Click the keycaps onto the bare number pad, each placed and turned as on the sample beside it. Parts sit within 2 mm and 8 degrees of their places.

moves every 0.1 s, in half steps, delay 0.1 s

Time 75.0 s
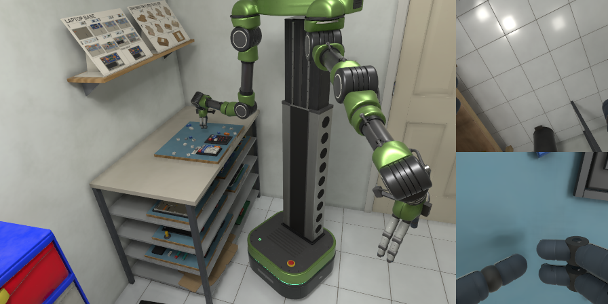C529 R442707707500600500484500401008t500487629i512512631m488512630e509653643 L595649386500600501578499562126t500575645i512426647m488426647e583569458

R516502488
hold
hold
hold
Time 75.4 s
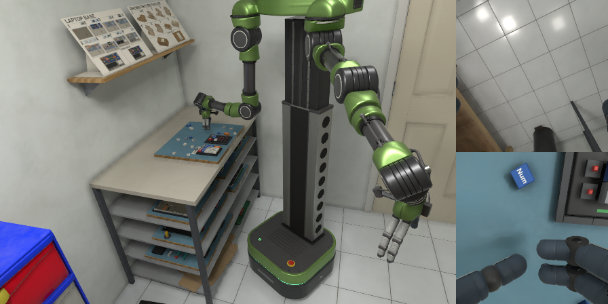C529 R446707703500600500481500402008t500487629i512512631m488512630e514653639 L595649386500600501578499562126t500575645i512426647m488426647e583569458

hold
R520502514500508500500t500496500i500503500m500504500 L502498504
R539504530500516500500t500491500i500509500m500509500
R564504549500528500500i500508500
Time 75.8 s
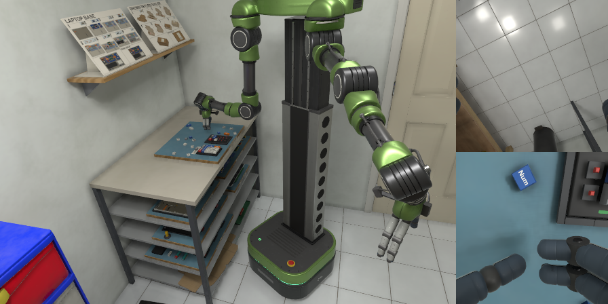C529 R447708704500600500480500402011t500485629i512514631m488514630e514653639 L595649386500600501578499562126t500575645i512426647m488426647e583569458

R581504561500536500500
R594502570500542500500
R597504571500542500500
R586512562500538500500
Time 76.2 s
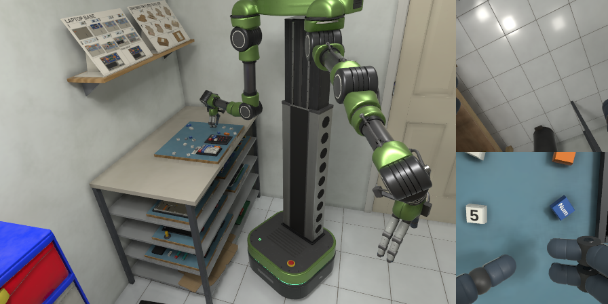C529 R460708713500600500461500408025t500478629i512521631m488521630e515653638 L595649386500600501578499562126t500575645i512426647m488426647e583570458

R569522551500530500500
R545522533500520500500
hold
hold
